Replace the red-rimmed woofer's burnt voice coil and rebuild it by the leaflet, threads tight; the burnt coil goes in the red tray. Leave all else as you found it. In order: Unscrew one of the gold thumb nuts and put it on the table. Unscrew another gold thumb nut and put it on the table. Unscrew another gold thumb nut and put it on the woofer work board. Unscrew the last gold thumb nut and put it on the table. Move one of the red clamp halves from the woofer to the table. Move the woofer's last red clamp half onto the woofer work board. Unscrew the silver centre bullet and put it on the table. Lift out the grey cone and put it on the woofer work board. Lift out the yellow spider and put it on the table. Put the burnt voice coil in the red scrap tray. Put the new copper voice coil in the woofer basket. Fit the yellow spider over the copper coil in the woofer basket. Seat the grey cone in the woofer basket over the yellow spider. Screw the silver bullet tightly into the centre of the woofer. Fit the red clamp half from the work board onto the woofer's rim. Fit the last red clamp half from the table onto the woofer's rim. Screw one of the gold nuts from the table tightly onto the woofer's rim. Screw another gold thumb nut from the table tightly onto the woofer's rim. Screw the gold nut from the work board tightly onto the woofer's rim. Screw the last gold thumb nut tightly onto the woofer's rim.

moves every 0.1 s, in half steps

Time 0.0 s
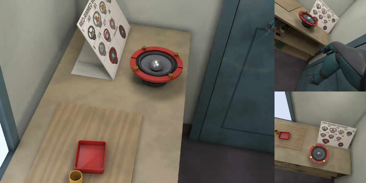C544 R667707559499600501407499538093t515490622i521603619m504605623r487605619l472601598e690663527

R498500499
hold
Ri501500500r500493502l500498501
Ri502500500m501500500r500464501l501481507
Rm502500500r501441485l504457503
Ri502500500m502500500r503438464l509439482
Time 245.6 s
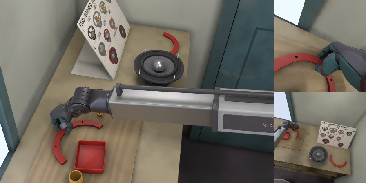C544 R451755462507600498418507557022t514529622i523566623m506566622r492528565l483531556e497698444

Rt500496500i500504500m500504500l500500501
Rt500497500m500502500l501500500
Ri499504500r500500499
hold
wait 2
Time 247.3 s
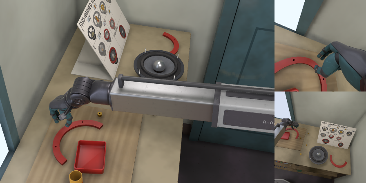C544 R451742462506600498418506557028t514526621i523570623m506569622r492529567l483531558e497689444

R502404505500504500500i501501500r500501505l499501510
R508406515500510500500t500497500i501502500m500503500r500501503l500500505
R530430548500530500500t500494500i501506500m500506500r500501503l500500506
R554460582500552500500t500491500i500509500m500509500r500501503l500500505
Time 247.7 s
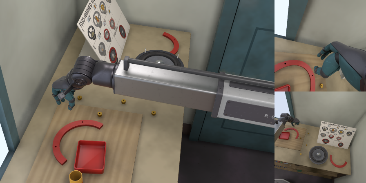C544 R455725469506600497428506569037t515522622i524574623m506573622r492530573l482531565e499673446

R569482600502568501500t500489500i500511500m500511500r500501503
R578496606502576501500t500491500i500509500m500509500r499501503
R581502604502576501500i500505500r499501503l500501502
R586504603503578499500
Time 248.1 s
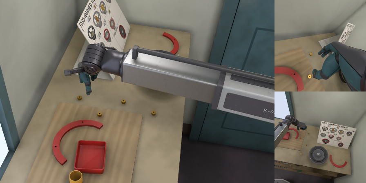C544 R472724491502600495476506597056t515512622i524584623m506583622r491531577l482531569e505671457

R588504598504578500500l500501502
R590502594504578500500
R593502592504578497500
R595502588504578497500l501501501
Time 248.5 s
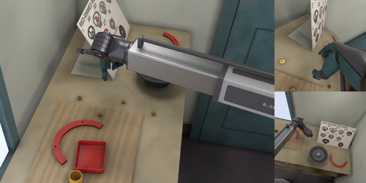C544 R492724511499600496533504594057t515512622i524584623m506584622r491532578l481532570e509671472

R598504583504578497500
R598504578502578496500
R599504575502578496500
R600502568502576496500
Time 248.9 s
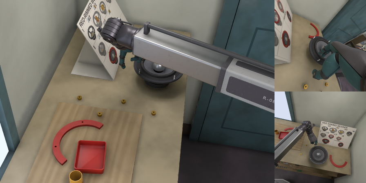C544 R513724527498600498579503561057t515512622i524584623m506584622r491532578l482532570e515672491

R602502565502576496500
R602504560502574496500
R600506555502562496500
R589510545500544496500
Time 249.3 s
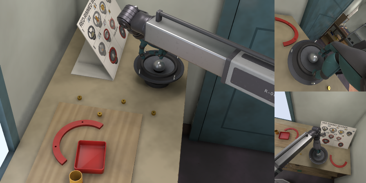C544 R535725539499600500599501516057t515512622i524584623m506584622r491532579l482532570e526673512

R562524532499532497500
R529532514499522497500
R510524507501512498500
hold
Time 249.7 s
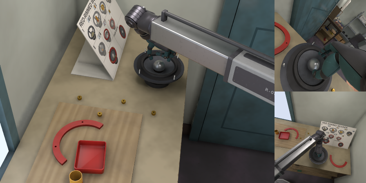C544 R541729542500600500600500502057t515512622i524584623m506584622r491532579l482532570e532677520

hold
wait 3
R499500497
hold
hold
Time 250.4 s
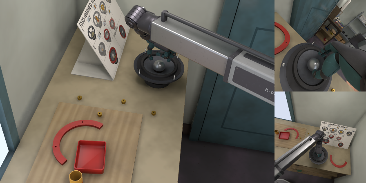C544 R541730542500600500600500502057t515512622i524584623m506584622r491532579l482532570e532677520

hold
R499512502500504500500
R500526500500508500500
R500532500500508500500
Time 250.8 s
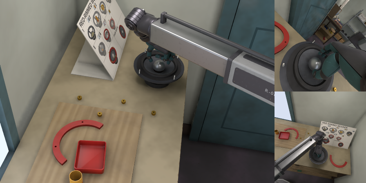C544 R541733542500600500600500498057t515512622i524584623m506584622r491532579l482532570e532680521

R500530500500506500500
R500528500
R499524502
hold
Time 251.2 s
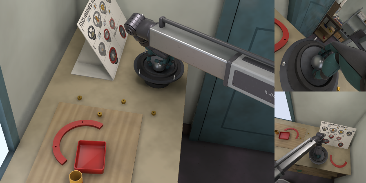C544 R541739542500600500600500496057t515512622i524584623m506584622r491532579l482532570e531685521

R498504499
Ri500497500m500499500
R500500500t500504500i500494500m500495500
Rt500507500i500494500m500492500
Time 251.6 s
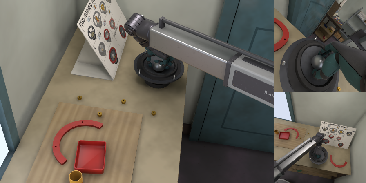C544 R541739542500600500600500497052t515513622i524580623m506581622r491532579l482532570e531686521

Rt500510500i500494500m500491500
Ri500495500m500496500
Rt500495500i500498500m500501500
Rt501506499i499495500m500496499r500499498l501500499
Rt502518496i499490499m500489498r501499496l501499497
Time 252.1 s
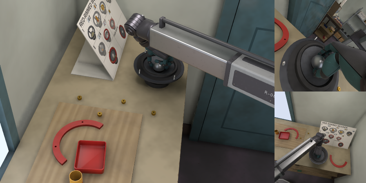C544 R541739542500600500600500496047t515516622i524577623m506578623r491532578l482532570e531686521

Rt503528492i498484498m500485496l502499496
Rr500499496l502499496
Rt502528491i498482497m500483495r500499496l502500496
Rr500499496l501499496
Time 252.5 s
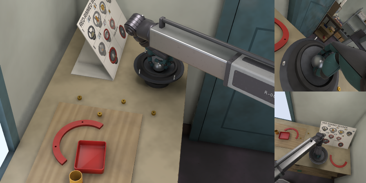C544 R541739542500600500600500497042t515519622i524576623m506576622r492530574l483531565e531686521

Rr500499496l501499496
Rr500499496l501499496
R498502499r500499496
R498504499500494500500r500499496l500500498
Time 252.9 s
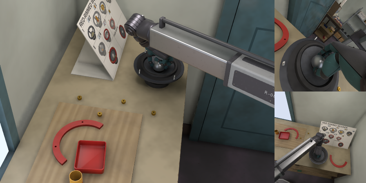C544 R541739542500600500600500497042t515519622i524576623m506576622r492529569l484530560e531686521

R499504502500462500500r500499496l500501498
R499504502498434499500
R497504501500448500500r500500496l500501499
hold
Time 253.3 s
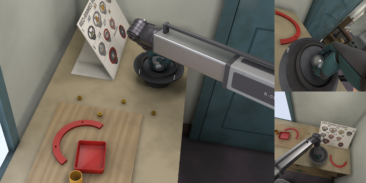C544 R542739541500600500596500529041t519519622i523576623m505575622r492528566l483531557e534686513

Rt497528491m501485496r500500497l500500499
hold
R498504504500490500500t496528491r500500497
R498502504500456500500
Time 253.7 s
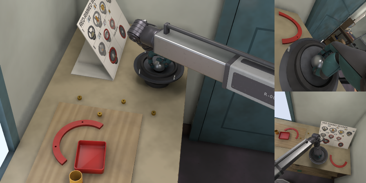C544 R542739542500600500595500532042t517519622i523576623m506575623r492528565l483531556e535686512

R499500502500418500500
R499498502500398500500
R498498499500396500500t501527492i498485497
R500498500500396500500t501525493i499486498m500486496
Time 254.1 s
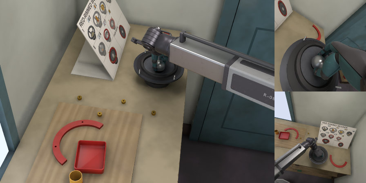C544 R541739542500600499545501589042t513518622i524575623m506575623r492528564l483531556e548685500

R500498500500396500500t502523494i499487498
R500498500499396502500m500487496
R500498500499394502500t502522494i498488498
R501498498499398502500
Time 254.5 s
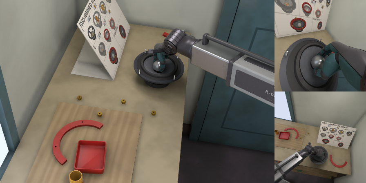C544 R541739542501600499470501595042t514518622i525575623m507575623r492528564l483531556e567684498

R501498498499398502500t502523494
R500498500499396502500t503526493i498486498m499485496
R500498500498396504500t504528491i498484497m499484495
R500498500496398503500t504529491
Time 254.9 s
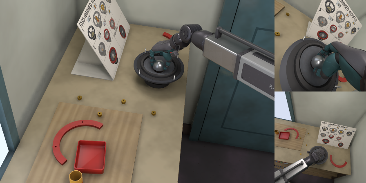C544 R541738542501600500412501548042t514518622i525575623m506575623r492528564l483531556e580684509

R500498500497396501500m500484495
R500498500497396501500
R500498500497398501500
R500498500497398501500
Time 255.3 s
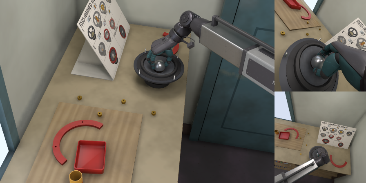C544 R541738542500600501403501474042t514518622i525574623m506575622r492528564l483531556e580685528

R499500502497396501500t503528492i497485498m500485496
R499500502496396498500
R499500502496396498500t503527492i497486498m500486496
R499500502496396498500t502525493m500487496
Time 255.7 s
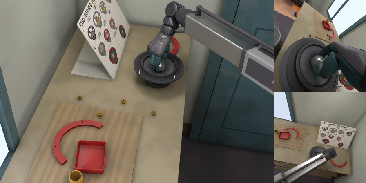C544 R541738542500600500449500414042t516518622i524575623m506575623r492528564l483531556e567685544

R499500502498404499500t501518496i499490499m500491498
R499500502498440499500t500506499i500497500m500497499r500500499
Rt499500500i501500500m500501500r500500501
R499500502499496497500t499499500i499500500r499500500
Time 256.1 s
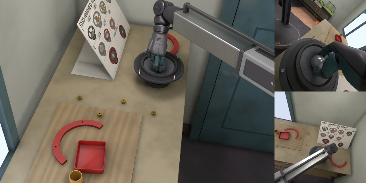C544 R541739542500600500483500401045t516516622i525576623m506576623r492528564l483531556e556685549

Rt499499500i499500500r500500499
Rt500499500i499500500m500501500r500500499
Rt500497500i500502500m500502500
Rt500495500i500507500m500507500r500500503l500500503
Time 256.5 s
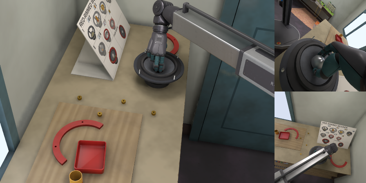C544 R541739542500600500484500401049t515514622i524578623m506578623r492528564l483531556e556685549

Ri500508499m500508500r500499505l500500508
Rt499498500i500505499m500505500r499502509l500500507
R498500499500508500500i500501500m500501500r499501506l500501509
R498500499502546501500i500499500r499501504
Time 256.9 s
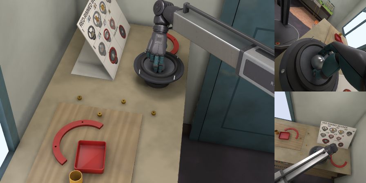C544 R541739542500600500477500403058t515512622i524584623m506584623r492529573l482531565e556685549

R500500500502586501500m500499500r500501503l500501505
R501498498500606500500r500501503l500502504
R501498498502610501500l500501502
R501498498502610501500r500501502l500501502
